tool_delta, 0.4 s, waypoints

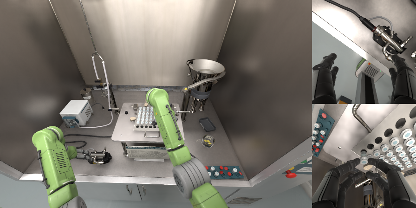R 79 549 482, 30 91 30, -71 0 70, 16, tips 18 -15 146, 18 17 146, -18 12 145, -18 -12 145. L -432 683 289, 0 100 0, 82 0 57, 126, tips 18 74 147, 18 -74 147, -18 -74 147, -18 74 147. Base. Head 0 41. Camera 826, 0 66 75, 100 0 0

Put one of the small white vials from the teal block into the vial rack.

R499500501500500500486t500503499i500495499m500500499r500500499 L500500500500500500500 B500500500
